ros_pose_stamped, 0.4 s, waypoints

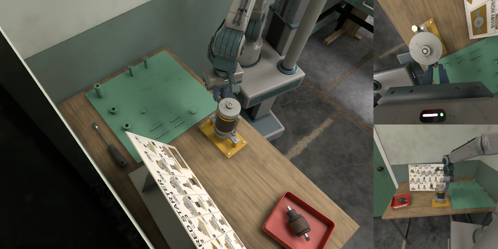R 356 268 183, 0 0 -100, 99 -14 0, 14. Camera 701 711 910, -24 -46 -86, -90 44 1
pose: {position: {x: 0.3555, y: 0.2676, z: 0.1833}, orientation: {x: 0.757, y: 0.654, z: 0.002, w: 0.001}}
gripper: {position: 0.0139}

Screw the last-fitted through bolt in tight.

pose: {position: {x: 0.3619, y: 0.2694, z: 0.1839}, orientation: {x: 0.400, y: 0.917, z: 0.002, w: 0.000}}
gripper: {position: 0.0140}
